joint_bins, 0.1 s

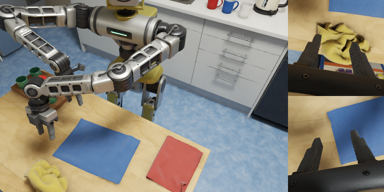R joints 107 40 -115 124 -86 67 -99, 344 -118 962, 0 7 -100, 0 100 7, 50. L joints 84 -17 -88 44 -111 85 58, 533 -115 961, 25 6 -97, 7 99 8, 50. Torso joints 447. Base. Camera 832 422 1691, -64 -27 -72, -40 92 1

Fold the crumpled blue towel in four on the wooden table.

129 128 128 128 129 128 128 116 128 128 129 128 128 129 128 116 121 128 128 128
